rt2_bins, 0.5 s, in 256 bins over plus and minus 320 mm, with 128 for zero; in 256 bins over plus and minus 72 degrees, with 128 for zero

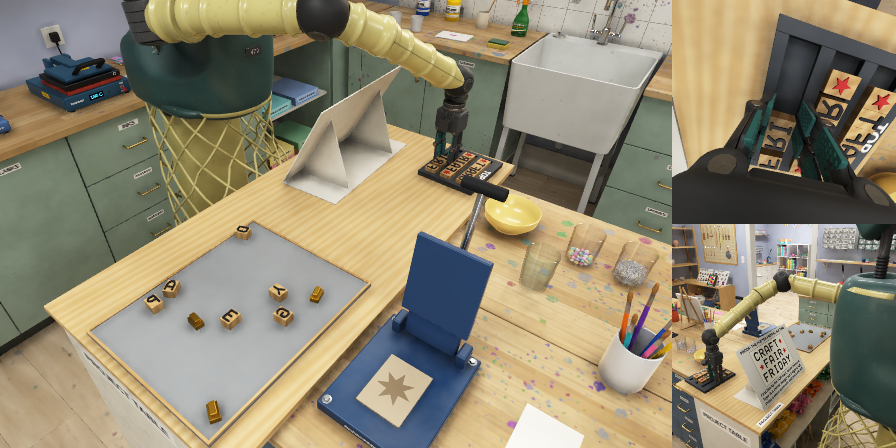R 723 288 40, 0 0 -100, 100 -1 0, 33. Base. Camera 1296 -905 770, -51 60 -62, 76 65 0

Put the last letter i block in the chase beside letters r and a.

0 128 123 127 128 128 128 200 128 128 128
